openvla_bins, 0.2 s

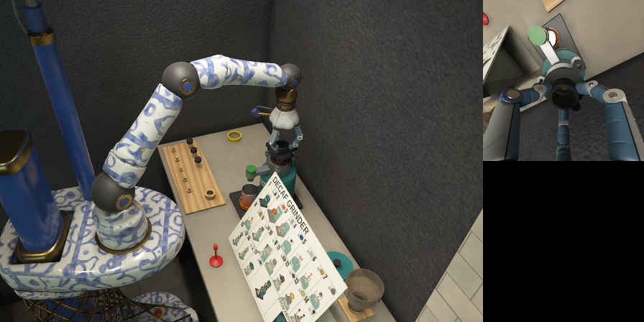R 130 -53 1394, -1 75 66, 64 -50 58, 42, tips 0 -28 146, 25 15 146, -25 15 146. Base. Camera 1957, 2 -74 -67

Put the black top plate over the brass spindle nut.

127 131 130 128 128 128 49 128 128 128 128 128 128 128 128 128 128 128 128
